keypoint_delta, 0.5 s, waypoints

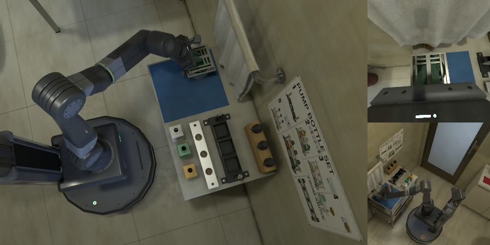R 49 1098 480, 54 82 16, 28 0 -96, 11. Camera 1984, 0 98 20, 100 0 0

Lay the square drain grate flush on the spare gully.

R501504501505499488499498510
